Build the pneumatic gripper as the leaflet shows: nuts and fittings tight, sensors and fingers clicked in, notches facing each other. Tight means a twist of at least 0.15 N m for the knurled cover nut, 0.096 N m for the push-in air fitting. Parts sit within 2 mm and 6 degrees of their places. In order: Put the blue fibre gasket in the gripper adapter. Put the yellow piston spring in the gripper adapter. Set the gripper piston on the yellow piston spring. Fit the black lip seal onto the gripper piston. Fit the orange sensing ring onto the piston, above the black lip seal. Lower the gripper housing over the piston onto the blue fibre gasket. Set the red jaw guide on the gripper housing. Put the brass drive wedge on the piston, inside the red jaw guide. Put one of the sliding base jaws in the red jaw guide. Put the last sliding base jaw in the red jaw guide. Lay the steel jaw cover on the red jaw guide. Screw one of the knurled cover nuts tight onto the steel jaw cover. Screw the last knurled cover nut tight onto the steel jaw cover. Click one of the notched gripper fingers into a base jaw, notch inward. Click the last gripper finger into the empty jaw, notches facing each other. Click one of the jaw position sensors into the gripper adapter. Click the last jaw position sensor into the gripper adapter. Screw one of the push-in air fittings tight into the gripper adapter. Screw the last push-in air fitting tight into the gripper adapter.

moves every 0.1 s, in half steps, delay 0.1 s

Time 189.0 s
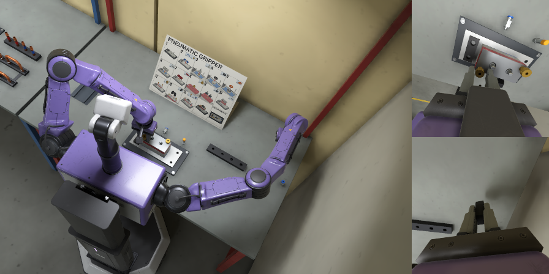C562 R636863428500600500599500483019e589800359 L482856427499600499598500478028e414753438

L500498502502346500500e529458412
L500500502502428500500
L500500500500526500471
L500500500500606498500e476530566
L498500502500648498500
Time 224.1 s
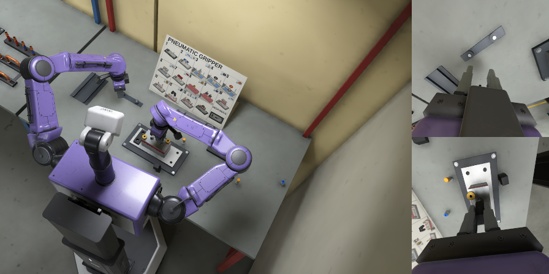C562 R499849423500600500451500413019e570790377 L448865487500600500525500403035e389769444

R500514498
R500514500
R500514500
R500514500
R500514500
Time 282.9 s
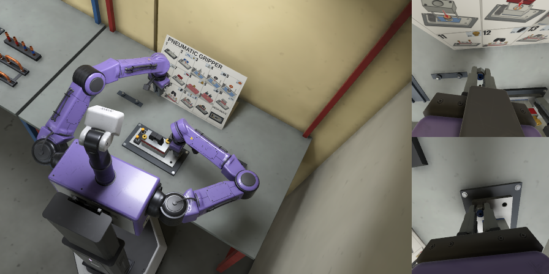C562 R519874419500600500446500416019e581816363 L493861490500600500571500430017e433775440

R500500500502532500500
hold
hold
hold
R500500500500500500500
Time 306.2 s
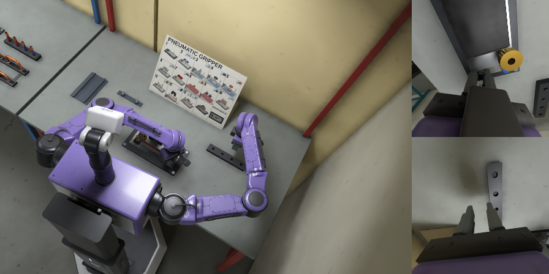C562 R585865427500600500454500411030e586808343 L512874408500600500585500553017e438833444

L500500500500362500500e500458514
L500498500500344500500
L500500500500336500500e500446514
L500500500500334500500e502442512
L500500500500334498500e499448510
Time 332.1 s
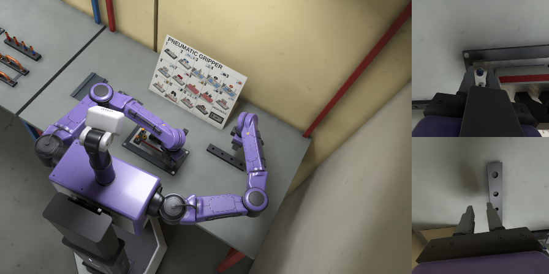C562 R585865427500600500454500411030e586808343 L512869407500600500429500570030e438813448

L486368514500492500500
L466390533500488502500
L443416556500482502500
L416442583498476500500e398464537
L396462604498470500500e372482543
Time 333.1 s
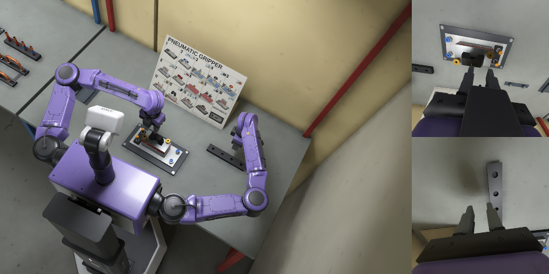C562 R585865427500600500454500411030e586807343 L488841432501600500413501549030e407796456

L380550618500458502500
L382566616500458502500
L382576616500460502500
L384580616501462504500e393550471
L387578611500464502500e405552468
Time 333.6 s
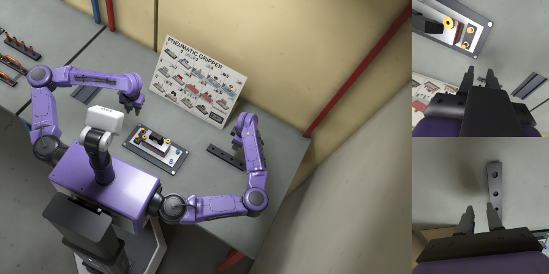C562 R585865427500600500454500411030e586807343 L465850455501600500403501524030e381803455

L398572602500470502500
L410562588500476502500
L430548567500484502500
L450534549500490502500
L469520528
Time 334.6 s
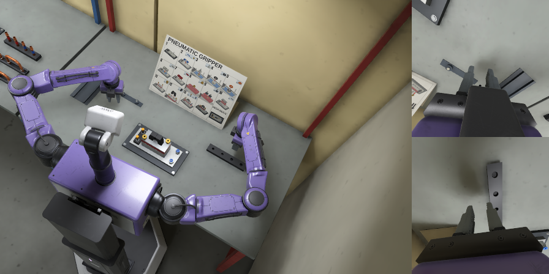C562 R585865427500600500454500411030e586807343 L443865477500600499400500503030e364811448

hold
hold
hold
hold
hold
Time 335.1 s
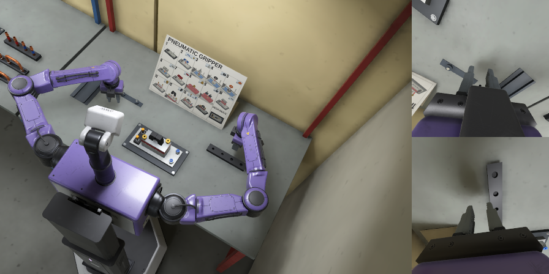C562 R585865427500600500454500411030e586807343 L443865477500600499400500503030e364811448

hold
hold
hold
hold
hold
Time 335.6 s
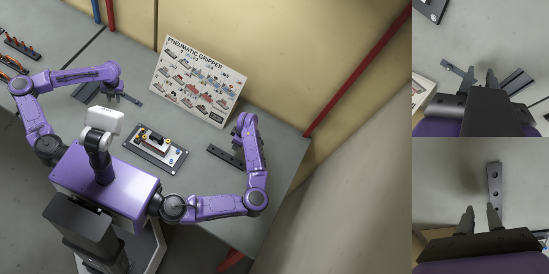C562 R585865427500600500454500411030e586807343 L443865477500600499400500503030e364811448

done
